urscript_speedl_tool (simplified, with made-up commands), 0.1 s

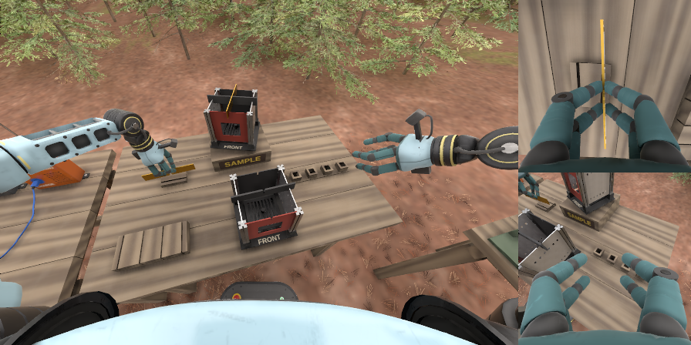R 283 339 316, -54 64 55, 71 0 70, 46, tips 19 -31 131, 19 31 131, -19 31 131, -19 -30 131. L -338 511 392, 10 99 4, 28 0 -96, 0, tips 19 5 130, 19 -8 130, -19 -6 130, -19 6 130. Base. Camera 595, 0 80 60, 100 0 0

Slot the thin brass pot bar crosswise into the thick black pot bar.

right: speedl(in_tool([0.000, 0.000, 0.000, 0.00, 0.00, 0.00]), a=5)
right: rq_move(149)
right: set_thumb([0.000, 0.000, 0.000])
right: set_index([0.000, 0.000, 0.000])
right: set_middle([0.000, 0.000, 0.000])
right: set_ring([0.000, 0.000, 0.000])
left: speedl(in_tool([0.142, 0.125, -0.130, 0.03, -0.02, -0.75]), a=5)
left: rq_move(255)
left: set_thumb([0.000, 0.000, 0.000])
left: set_index([0.000, 0.000, 0.000])
left: set_middle([0.000, 0.000, 0.000])
left: set_ring([0.000, 0.000, 0.000])
set_base([0.000, 0.000, 0.00])
